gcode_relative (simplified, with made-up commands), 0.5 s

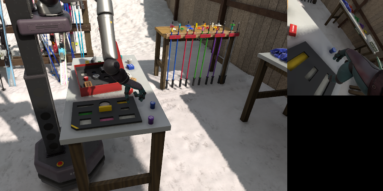R 389 -456 867, 0 -13 -99, 100 6 0, 55, tips 15 12 124, 24 82 126, 6 82 125, -10 40 66, -21 39 59. Base. Camera 66 -1332 1471, 33 78 -52, 93 -38 3

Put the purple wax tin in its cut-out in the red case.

G91 G1 X36.4 Y-81.7 Z-17.1 A-1.1 B0.2 C-7.1 S55.7
